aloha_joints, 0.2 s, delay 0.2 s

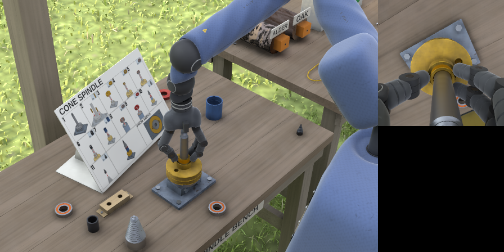R joints 117 28 -118 118 -67 15 -62, 655 -92 137, -2 -1 -100, -52 -85 2, 31, tips 0 -28 176, 15 26 178, -15 26 178. Torso joints 571. Base. Camera -255 856 1297, 53 -57 -62, -73 -69 1
[2.047, 0.484, -2.067, 2.056, -1.163, 0.269, -1.075, 0.21, 0.000, -0.028, 0.176, 0.015, 0.026, 0.178, -0.015, 0.026, 0.178, 0.571, 0.000, 0.000, 0.000]

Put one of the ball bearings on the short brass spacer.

[2.061, 0.486, -2.058, 2.058, -1.173, 0.287, -1.074, 0.24, 0.000, -0.030, 0.176, 0.015, 0.029, 0.178, -0.015, 0.029, 0.178, 0.571, 0.000, 0.000, 0.000]
